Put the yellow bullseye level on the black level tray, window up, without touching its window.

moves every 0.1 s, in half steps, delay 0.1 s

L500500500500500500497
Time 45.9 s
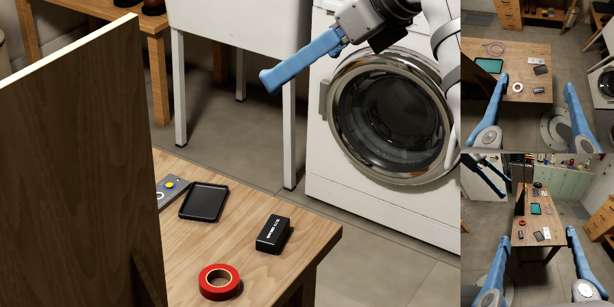C535 R540610551436547439424472558124e603641644 L516622470445571544565504576124e567622374

L494506506
L485516514500500500490
L470530529502502501500
L456544544502502501488
L442558557503502502500
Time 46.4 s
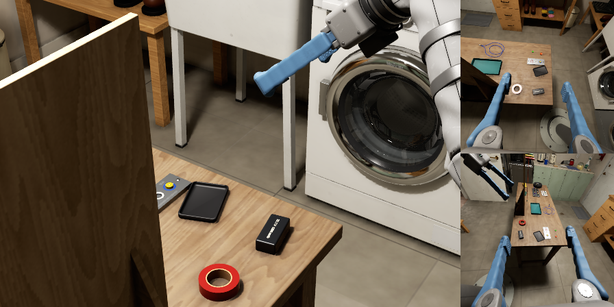C535 R540610551436547439424472558124e603641644 L512626474445571544566504575102e563625377

L430570568503502502486
L425578574503504502500
L423582578505504503484
L423586578505504503500
L423588578506504506484
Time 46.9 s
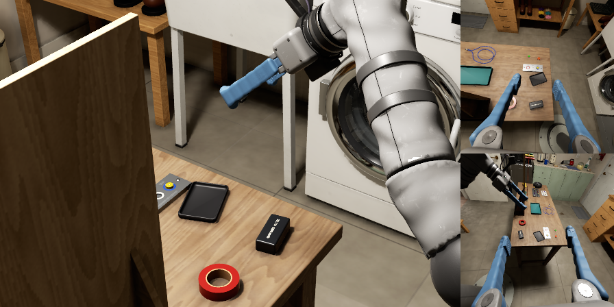C535 R540610551436547439424472558124e602641644 L496642490446569548568502574073e553638389

L421588577506504506500
L422590575504504505485
L423592573505504503500e488574572
L426596573505504503488
L429600570507504504500
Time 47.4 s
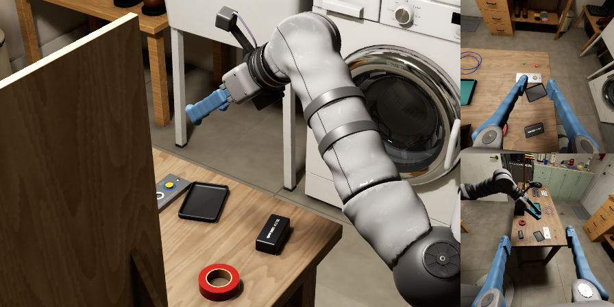C535 R540610551436547439424472558124e602641644 L480661506446566552570501571032e549653404

L431604567506504506491
L437604561
L443604555504502505500
L451600548
L459596539
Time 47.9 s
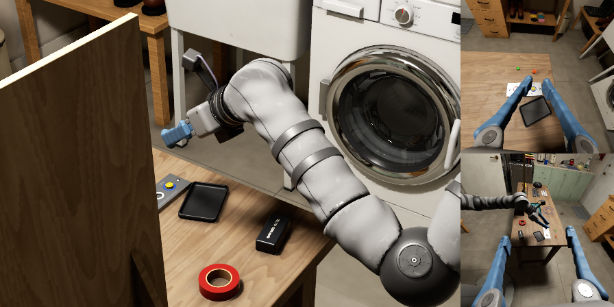C535 R540610551436547439424472558124e602641644 L467683519447564556572500569023e550665418

L468588528502500501500
L477580519502500501497
L484570512502500501497
L491558508500498500497
L495542504
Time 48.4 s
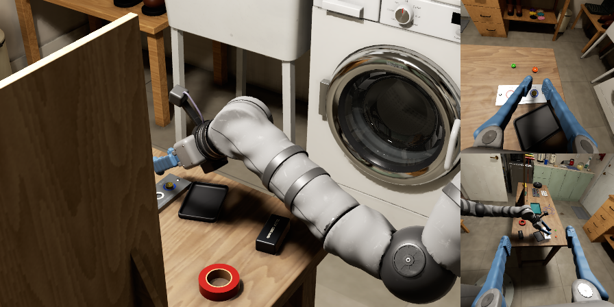C535 R540610551436547439424472558124e603641644 L462700523446563556572500569023e552671425

L497532501
L498520499500500500500
hold
hold
hold
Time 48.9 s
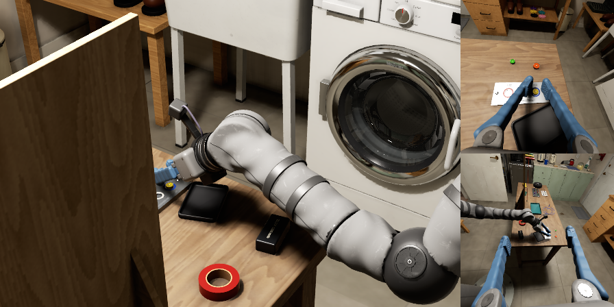C535 R540610551436547439423472558124e603641644 L462704523446563556572500569020e553672426

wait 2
L503506499
L504512498
L504516498
L501518498
L500516500
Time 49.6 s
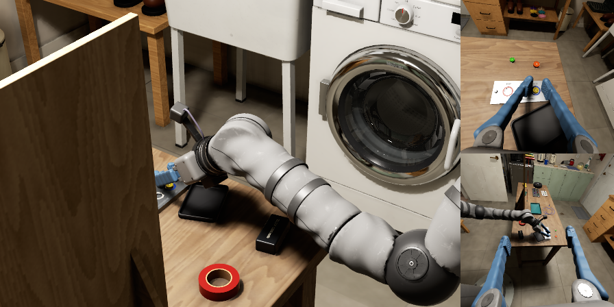C535 R540610551436547439423472558124e603641644 L462706523446563556572500569020e554673426

L500514500
hold
L500508500
hold
L500508500500500500492
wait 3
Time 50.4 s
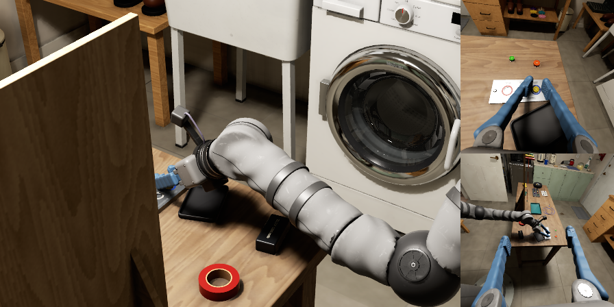C535 R540610551436547439424472558124e603641644 L462707523446562556572500569020e555674426

hold
hold
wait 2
L500504500
L500500500
L500496500
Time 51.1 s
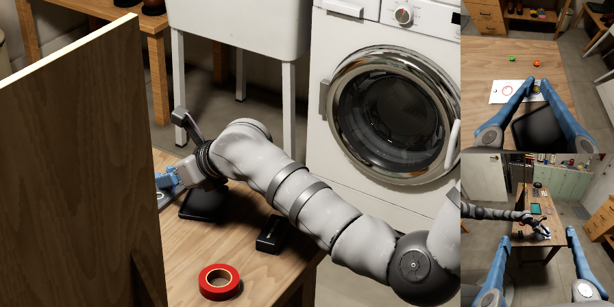C535 R540610551436547439424472558124e603641644 L462707523446563556572500569013e554674426

L500490500
L500482500
L500478500
L500482500
hold
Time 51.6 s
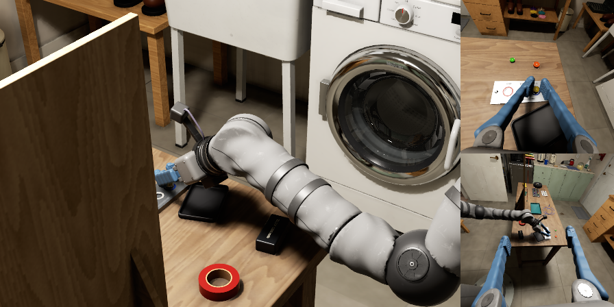C535 R540610551436547439423472558124e603641644 L462704523446563556572500569013e554673425

hold
hold
L505492496
L511484493
L526476483
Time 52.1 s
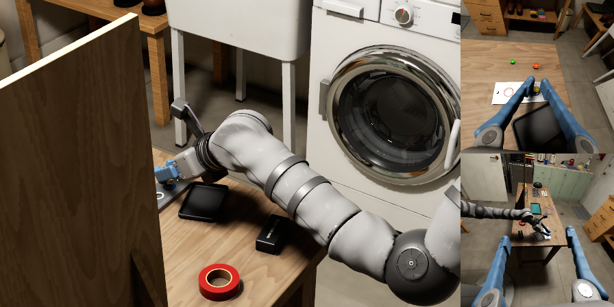C535 R540610551436547439423472558124e603641644 L463702522446563556572500569013e554672424

L539476476
L551486467498498499500
L554496467
L551506467
L544514472
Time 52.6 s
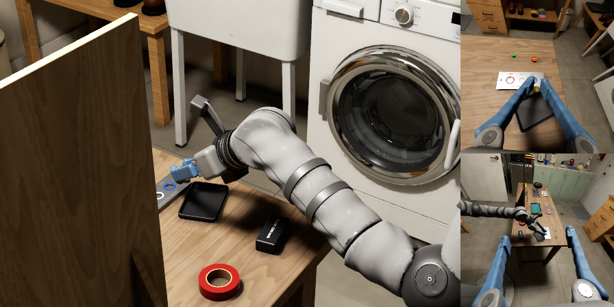C535 R540610551436547438423472558124e603641644 L472700516446563555571500570013e559672416

L535522479
L524524486
L514522492
L507518495
hold
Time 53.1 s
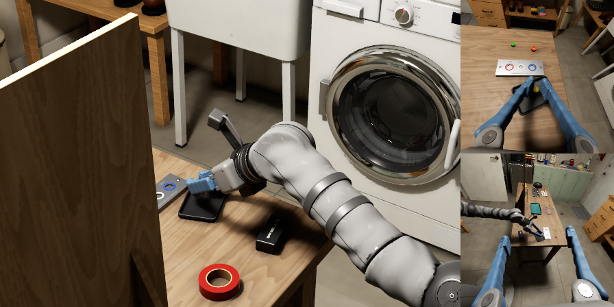C535 R540610551436547439423472558124e603641644 L477704513446563555571500570013e563674412

hold
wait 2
L500506500
L500512500
L500516500
L500516500
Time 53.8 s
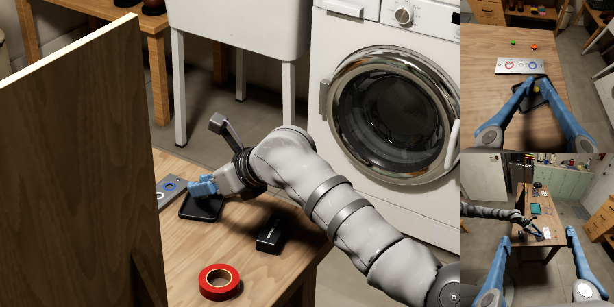C535 R540610551436547439423472558124e603641644 L478706513446563555571500570013e564675412

L500512500
L500510500
hold
hold
hold
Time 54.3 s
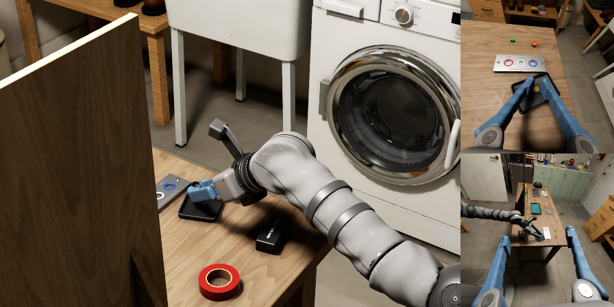C535 R540610551436547439423472558124e603641644 L477708513446563555572500570013e565675412

L500502500500498500509
hold
hold
hold
hold
hold
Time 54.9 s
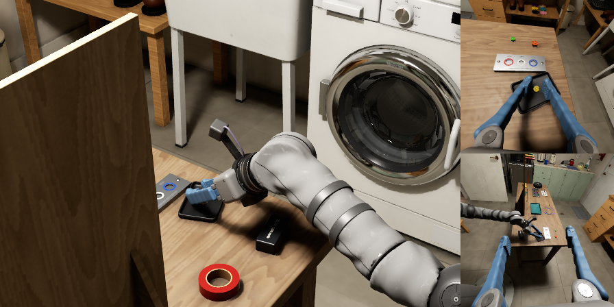C535 R540610551436547439423472558124e603641644 L477708513445563555571500571022e565676412

L500494500
L500484500
L504468498500500500511
L506450494
L510436490500500500524
L513424485
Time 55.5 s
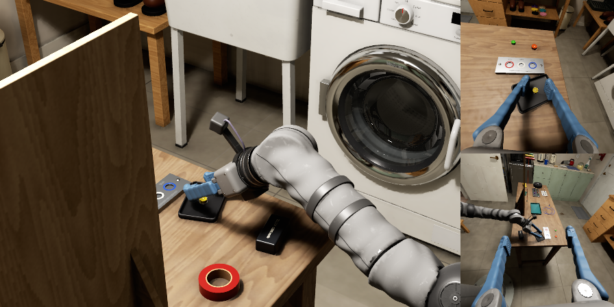C535 R540610551436547439423472558124e603641644 L478702512445563555571500571039e563673410

L518420480500502500526
L519424479
L522434478500502500509
L520444481500500500500
L519454483
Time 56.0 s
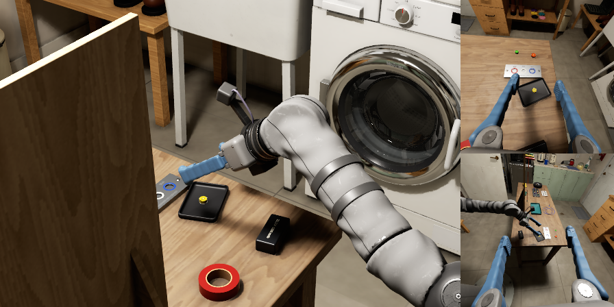C535 R540610551436547438423472558124e603641644 L482687508445563555571500570082e561667404

L515464486
L510476490
L506486494
hold
hold
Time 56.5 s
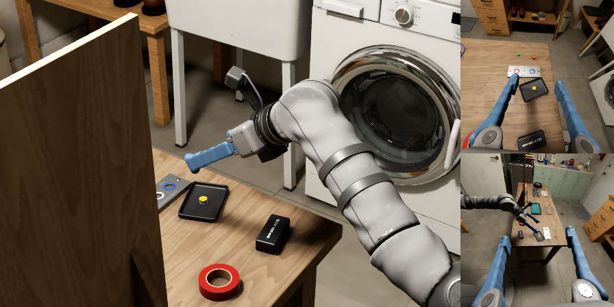C535 R540610551436547439423472558124e603641644 L485681506445563555571500570082e561664401

L500500500
hold
hold
hold
hold
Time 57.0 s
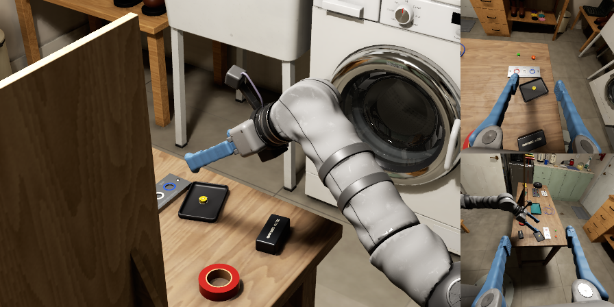C535 R540610551436547439423472558124e603641644 L485680506445563555571500570082e561664401

hold
hold
hold
hold
hold
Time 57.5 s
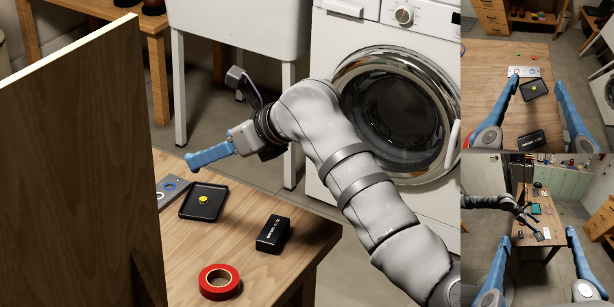C535 R540610551436547439423472558124e603641644 L485680506445563555571500570082e561664401

done
